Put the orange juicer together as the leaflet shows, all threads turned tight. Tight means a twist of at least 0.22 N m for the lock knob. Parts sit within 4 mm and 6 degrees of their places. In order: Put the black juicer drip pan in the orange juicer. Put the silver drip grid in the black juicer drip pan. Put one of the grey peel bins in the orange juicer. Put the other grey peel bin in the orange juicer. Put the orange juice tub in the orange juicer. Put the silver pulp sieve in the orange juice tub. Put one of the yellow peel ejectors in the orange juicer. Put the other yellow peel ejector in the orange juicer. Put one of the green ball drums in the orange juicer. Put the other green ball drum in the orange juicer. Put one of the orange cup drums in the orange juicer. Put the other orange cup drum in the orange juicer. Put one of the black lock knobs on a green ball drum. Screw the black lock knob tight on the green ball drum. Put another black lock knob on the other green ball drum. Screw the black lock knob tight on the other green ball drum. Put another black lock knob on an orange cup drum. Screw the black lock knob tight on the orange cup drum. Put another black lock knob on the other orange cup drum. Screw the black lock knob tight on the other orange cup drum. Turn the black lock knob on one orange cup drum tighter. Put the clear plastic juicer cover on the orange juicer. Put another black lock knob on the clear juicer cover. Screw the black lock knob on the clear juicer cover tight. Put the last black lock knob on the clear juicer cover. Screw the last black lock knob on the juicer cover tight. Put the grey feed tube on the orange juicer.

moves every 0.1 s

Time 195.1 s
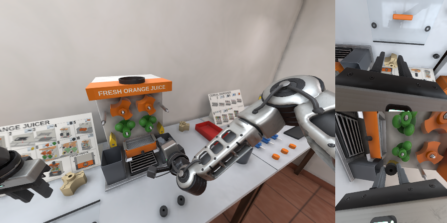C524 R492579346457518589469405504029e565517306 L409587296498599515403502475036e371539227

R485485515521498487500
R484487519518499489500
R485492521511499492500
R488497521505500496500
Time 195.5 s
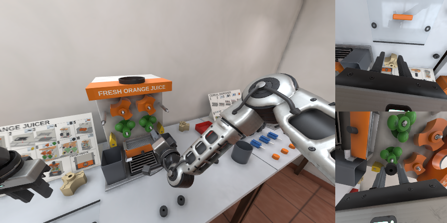C524 R485573353457501590454414479029e555517306 L409587296498599515403502475036e371539227

R493499513
R498500505
hold
hold
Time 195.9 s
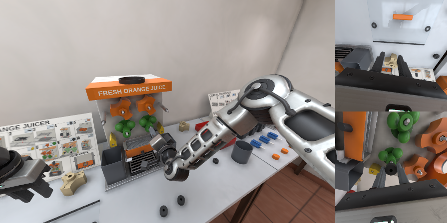C524 R483573357457500590453415478029e553517306 L409587296498599515403502475036e371539227

R500500500
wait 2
Re507506502
Re514512503
R500500501e515514503
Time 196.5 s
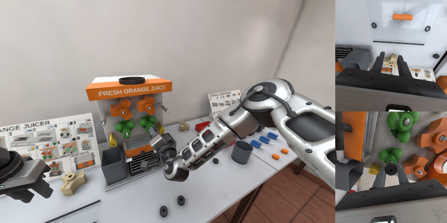C524 R483573357457501590453414478029e556520307 L409588296498599515403502475036e371539227

R497500505500500501500e507511502
R494500509500500502500
R493500510
R495500508
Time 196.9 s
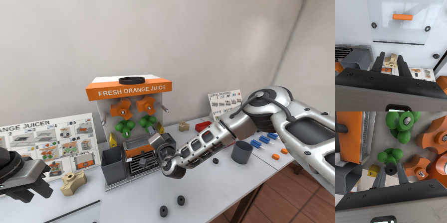C524 R481573360457500590454414478029e557523308 L409588296498599515403502475036e371539227

R496500507
R496500507
R497500505
R498500502498500503500
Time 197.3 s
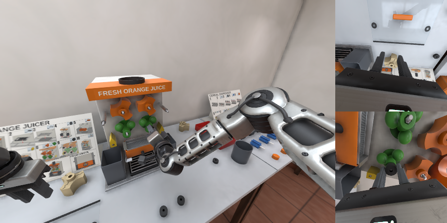C524 R480573363457500590455414478029e556524308 L409588296498599515403502475036e371539227

R498500502490500520500
R498500502482500539500
R498500502477500549500
R498500502476500551500
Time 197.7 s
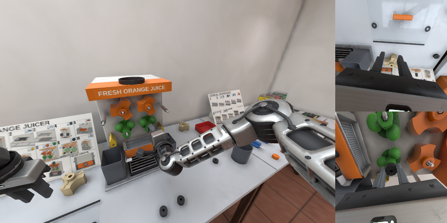C524 R480573363458500591500400500029e563533308 L409588296498599515403502475036e371539227

R498501502476499551500
R498501502477499551500
R497501502476500551500e512533494
R497501501476499551500
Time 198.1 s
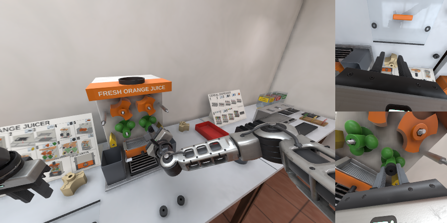C524 R480573363458500591566432531029e570547307 L409587296498599515403502475036e371539227

R497501501477499551500
R496501501477500551500e504531491
R496501501476500551500
R496501501476499551500
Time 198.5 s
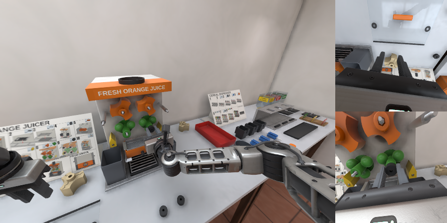C524 R480573363458500591590507542029e574560303 L409587296498599515403502475036e371539227

R496501501477499551500
R495501501477500551500
R495501501476499551500e494529485
R495500500476499551500e493527485
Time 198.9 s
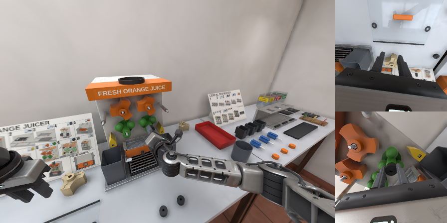C524 R481573363458500591564571530029e573574296 L409587296498599515403502475036e371539227

R495500500476499551500
R494500500476499551500
R494500500476499551500
R494499500477499551500
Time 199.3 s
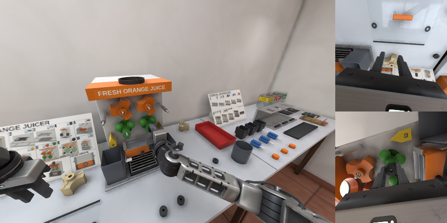C524 R481573363458500591496600498029e569586287 L409587296498599515403502475036e371539227

R494499500477499551500e480525477
R494499500477498551500
R493498500477499552500
R493498500477499552500
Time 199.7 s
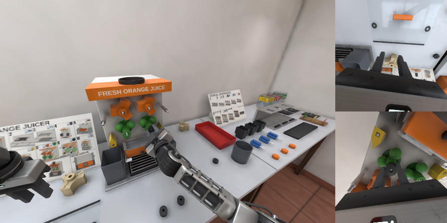C524 R481574363458501591425557465029e560597277 L409587296498599515403502475036e371539227

R494498500477499552500
R494497500477499551500
R494497501478499551500e467509476
R494497501478499552500e470505481
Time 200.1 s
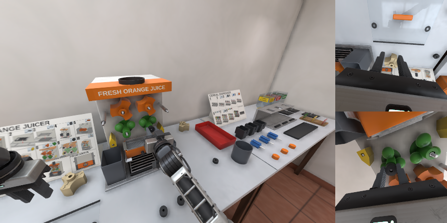C524 R481574363458501591411478459029e548603265 L409588296498599515403502475036e371539227

R494497501477499552500e479502488
R494497501477499552500e488500495
R494497501477500552500e493499499
R494497501477500551500e495499500
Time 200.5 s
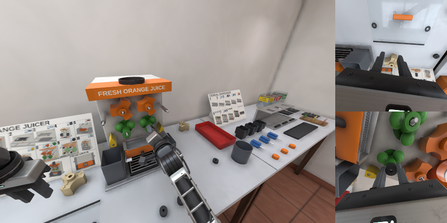C524 R481574363458501591447419476029e543604262 L409588296498599515403502475036e371539227

R494497501478499550500e494499500
R494497501484499537500e494499499
R494498501493500518500e496499501
Re497499501
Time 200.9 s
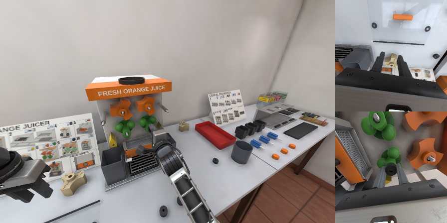C524 R481574363458500591504400502029e542604261 L409588296498599515403502475036e371539227

R494498501500499501500
hold
hold
R494498501501499500513
hold
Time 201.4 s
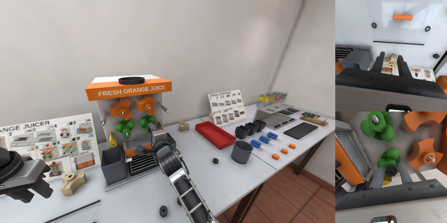C524 R480574363458500591504400502042e542604261 L409588296498599515403502475036e371539227

hold
R501499500
R502499500501500497500 L501500500
R501500500509500480500
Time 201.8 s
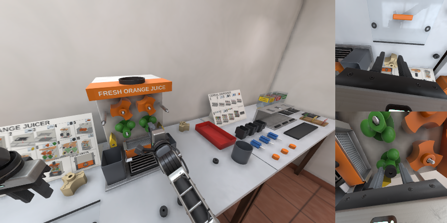C524 R480573364458500591499400499042e542604262 L409588296498599515403502475036e371539227

R500500500518500461500
R500501500523500451500
R500501499524500450500e533487528 L499500500
R500501500523500450500
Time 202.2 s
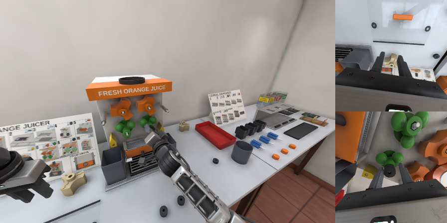C524 R480573363457500590435430469042e555600271 L409588296498599515403502475036e371539227

R500500500523500451500
R500501500523500451500e526478528
R500500500523500451500
R501500500523500450500
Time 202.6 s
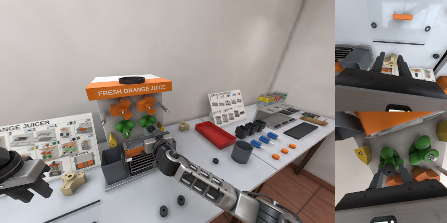C524 R480573363457500590410505457042e566591283 L409588296498599515403502475036e371539227

R500501500523500450500e516471524
R500500500523500450500
R500500501523500451500
R500501500523500451500e508471519
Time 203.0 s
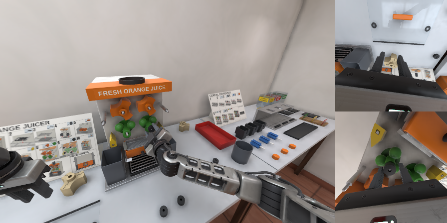C524 R480573363457500590442576472042e572579293 L409588296498599515403502475036e371539227

R500500500524500450500
R501500500524500450500
R500500500523501450500e501468516
R500500500523501450500
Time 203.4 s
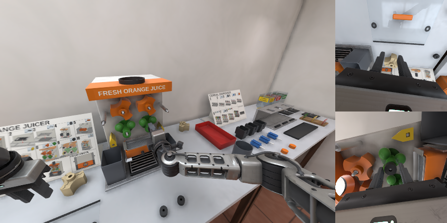C524 R480573363458500591511599506042e573566300 L409588296498599515403502475036e371539227

R500500501523500450500
R500501500523500450500e496470511
R500500500523500451500
R500500500523500451500e490466510
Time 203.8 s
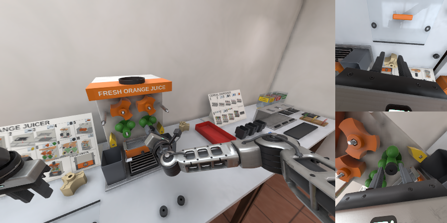C524 R480573363457500590573559535042e572553305 L409588296498599515403502475036e371539227

R500500500523500450500
R500499501523501450500
R500500500523501450500
R501500500523500450500e482466503 Le500500499
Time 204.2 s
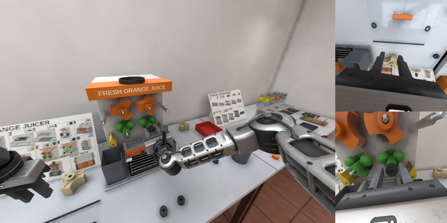C524 R480573363458500591589480541042e566539308 L409588296498599515403502475036e371539227

R500500500523500450500e483471502
R500499501523500450500e491484500
R500501500523500450500e498497500 Le500501500
R500501500523500450500e500500500
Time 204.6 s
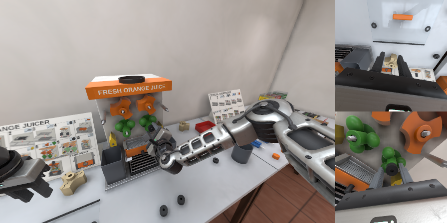C524 R480573363457500590555420526042e562531308 L409587296498599515403502475036e371539227

R500498500524500450500e499496500
R500501500524500450500
R500500500523500450500
R500500500523501450500
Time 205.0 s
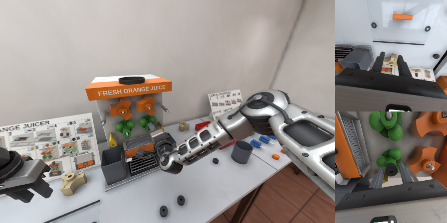C524 R480573363457500590475404488042e557525308 L409588296498599515403502475036e371539227

R500499500522501454500
R500499501514501471500
R500500501505500489500
hold
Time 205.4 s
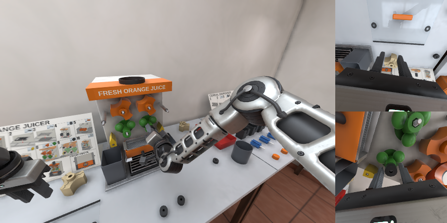C524 R480573363457499590444422473042e549518306 L409588296498599515403502475036e371539227

hold
R500500500499500501460
R500500499499500501460
R500500499500500500470
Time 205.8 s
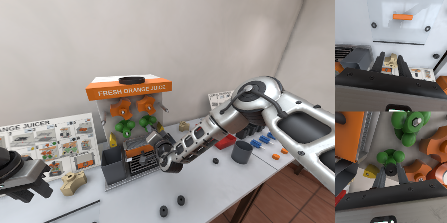C524 R480573363457500590444421473029e550518306 L409588296498599515403502475036e371539227

hold
R500500499498500503500
R500500499490500521500
R500500499481500539500
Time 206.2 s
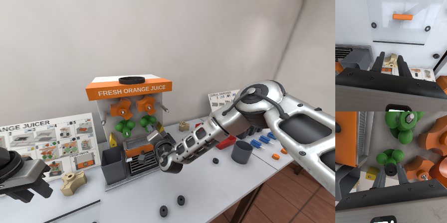C524 R480573364457500590454414478029e552520307 L409588296498599515403502475036e371539227

R499501499477500548500
R499501499477500550500
R499501499476499550500
R499501498476499550500 L500500500
